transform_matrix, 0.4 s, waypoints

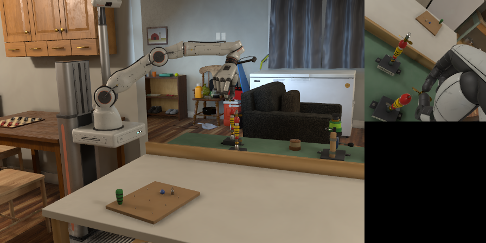R 682 228 235, -1 -1 -100, -4 -100 1, 0, tips 24 51 155, 26 77 157, 9 62 94, -14 59 84, -30 58 76. Base. Camera 1369 -1549 535, -47 86 -21, 88 47 -3
matrix: 0.999 -0.039 -0.005 0.682 -0.039 -0.999 -0.008 0.228 -0.005 0.009 -1.000 0.235; gripper: 0.000; thumb: 0.024 0.051 0.155; index: 0.026 0.077 0.157; middle: 0.009 0.062 0.094; ring: -0.014 0.059 0.084; little: -0.030 0.058 0.076
base: 0.000 0.000 0.000

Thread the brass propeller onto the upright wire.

matrix: 0.999 0.042 -0.003 0.693 0.042 -0.999 -0.007 0.228 -0.003 0.007 -1.000 0.220; thumb: 0.024 0.055 0.154; index: 0.027 0.075 0.155; middle: 0.009 0.062 0.095; ring: -0.015 0.059 0.084; little: -0.029 0.057 0.077
